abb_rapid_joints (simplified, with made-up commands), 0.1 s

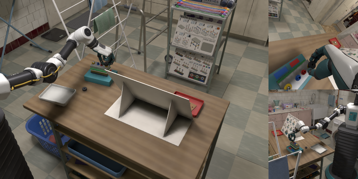R joints 61 17 38 -25 -84 67, 617 -504 128, 0 0 -100, 15 -99 0, 21, tips 14 28 124, 24 63 125, 6 65 125, -10 41 57, -22 41 52. Torso joints 360. Base. Camera -612 -786 993, 76 7 -65, 9 -100 -1
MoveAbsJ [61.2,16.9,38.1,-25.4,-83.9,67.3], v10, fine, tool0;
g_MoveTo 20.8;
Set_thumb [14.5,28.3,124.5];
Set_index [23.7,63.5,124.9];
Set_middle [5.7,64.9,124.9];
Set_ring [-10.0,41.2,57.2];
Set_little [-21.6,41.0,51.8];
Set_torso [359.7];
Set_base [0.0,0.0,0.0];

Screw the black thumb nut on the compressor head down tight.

MoveAbsJ [61.7,16.7,37.1,-26.2,-84.2,68.7], v40, fine, tool0;
g_MoveTo 23.6;
Set_thumb [13.5,26.3,124.5];
Set_index [23.7,66.5,125.9];
Set_middle [5.7,66.9,124.9];
Set_ring [-9.7,40.8,58.1];
Set_little [-21.1,40.9,52.3];
